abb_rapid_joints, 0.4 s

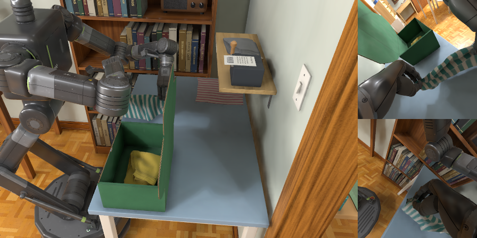R joints 85 15 -103 118 64 -45 22, 265 110 897, 0 0 -100, 1 100 0, 0, tips 16 41 123, 21 56 125, 4 56 125, -12 52 122, -28 54 109. L joints 45 24 -35 90 75 -92 -51, 461 95 895, 0 0 -100, 5 100 0, 0, tips 17 -42 123, 21 -58 125, 4 -56 125, -12 -52 122, -28 -55 109. Torso joints 310. Base. Camera 526 -984 1623, 1 78 -62, 100 0 1
T_ROB_R: MoveAbsJ [85.0,14.6,-103.1,118.1,63.9,-45.1,22.4], vmax, fine, tool0;
T_ROB_R: g_MoveTo 0.1;
T_ROB_R: Set_thumb [16.0,41.1,122.6];
T_ROB_R: Set_index [20.8,56.3,125.0];
T_ROB_R: Set_middle [3.7,56.1,124.7];
T_ROB_R: Set_ring [-12.1,51.7,121.8];
T_ROB_R: Set_little [-27.9,54.4,109.0];
T_ROB_L: MoveAbsJ [45.4,24.3,-34.8,90.4,74.9,-91.6,-51.2], vmax, fine, tool0;
T_ROB_L: g_MoveTo 0.1;
T_ROB_L: Set_thumb [17.0,-41.9,122.6];
T_ROB_L: Set_index [20.9,-57.6,125.2];
T_ROB_L: Set_middle [4.5,-56.4,125.0];
T_ROB_L: Set_ring [-12.4,-52.3,121.9];
T_ROB_L: Set_little [-27.7,-54.5,109.1];
Set_torso [310.4];
Set_base [0.0,0.0,0.0];

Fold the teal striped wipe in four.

T_ROB_R: MoveAbsJ [84.9,15.1,-103.2,118.6,63.6,-45.1,22.5], vmax, fine, tool0;
T_ROB_R: g_MoveTo 0.0;
T_ROB_R: Set_thumb [16.0,48.1,120.3];
T_ROB_R: Set_index [20.5,50.3,123.0];
T_ROB_R: Set_middle [4.0,54.4,124.2];
T_ROB_R: Set_ring [-12.1,51.6,121.8];
T_ROB_R: Set_little [-27.8,54.3,109.0];
T_ROB_L: MoveAbsJ [45.4,24.0,-35.1,90.3,74.5,-91.4,-51.0], vmax, fine, tool0;
T_ROB_L: g_MoveTo 0.0;
T_ROB_L: Set_thumb [16.3,-49.9,119.7];
T_ROB_L: Set_index [20.5,-50.9,122.9];
T_ROB_L: Set_middle [4.6,-54.1,124.1];
T_ROB_L: Set_ring [-12.4,-52.2,121.9];
T_ROB_L: Set_little [-27.6,-54.5,109.1];
